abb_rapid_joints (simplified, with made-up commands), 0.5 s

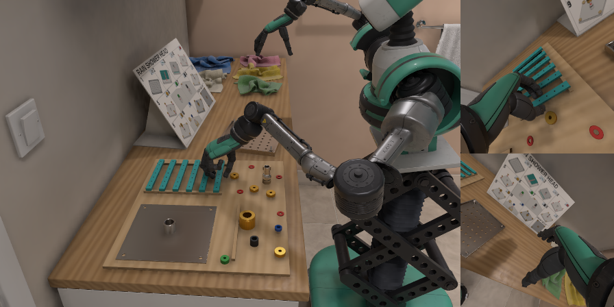R joints 75 99 -35 131 -88 80 -143, 400 -328 239, 0 0 -100, 100 0 0, 96, tips 15 -12 123, 21 106 124, 4 106 125, -13 107 122, -28 104 102. L joints 62 52 -58 116 39 -78 57, 544 170 30, 4 -1 -100, -100 -1 -4, 21, tips 15 -29 125, 24 -65 125, 6 -64 126, -10 -40 66, -22 -39 60. Torso joints 213. Base. Camera 398 1110 625, 10 -87 -49, -99 -10 -3
T_ROB_R: MoveAbsJ [74.8,98.9,-35.1,131.5,-88.1,80.1,-143.3], v10, fine, tool0;
T_ROB_R: g_MoveTo 96.0;
T_ROB_R: Set_thumb [15.0,-12.0,123.1];
T_ROB_R: Set_index [21.1,105.7,124.2];
T_ROB_R: Set_middle [4.0,106.3,125.3];
T_ROB_R: Set_ring [-12.5,106.7,121.6];
T_ROB_R: Set_little [-28.1,104.4,102.2];
T_ROB_L: MoveAbsJ [62.2,52.4,-57.8,115.8,38.5,-77.6,57.0], v10, fine, tool0;
T_ROB_L: g_MoveTo 20.9;
T_ROB_L: Set_thumb [15.0,-28.8,124.8];
T_ROB_L: Set_index [23.8,-64.9,125.4];
T_ROB_L: Set_middle [6.0,-64.5,125.5];
T_ROB_L: Set_ring [-9.7,-40.4,66.1];
T_ROB_L: Set_little [-21.5,-38.9,59.5];
Set_torso [212.7];
Set_base [0.0,0.0,0.0];

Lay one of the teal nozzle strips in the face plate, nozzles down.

T_ROB_L: g_MoveTo 0.0;
T_ROB_L: Set_thumb [16.0,-40.8,122.3];
T_ROB_L: Set_index [23.1,-58.3,124.8];
T_ROB_L: Set_middle [6.1,-58.0,124.1];
T_ROB_L: Set_ring [-9.7,-40.5,65.3];
T_ROB_L: Set_little [-21.5,-38.9,58.5];
Set_base [0.1,-0.3,0.0];
